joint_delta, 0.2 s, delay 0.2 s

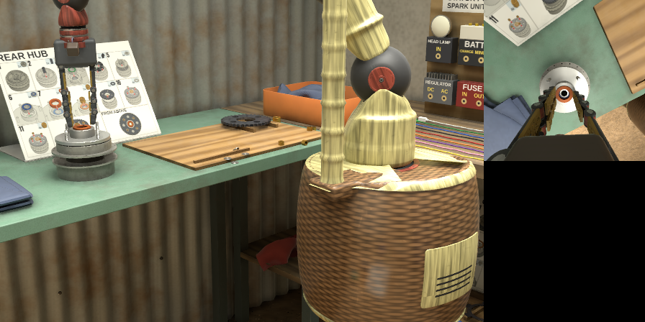R joints -46 26 22 67 0 65 68, 513 494 980, 0 0 -100, -38 -92 0, 38. Torso joints 153. Base. Camera -975 1071 1306, 79 -55 -27, -57 -82 -1

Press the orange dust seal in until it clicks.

R500501501500500499500488 B500500500
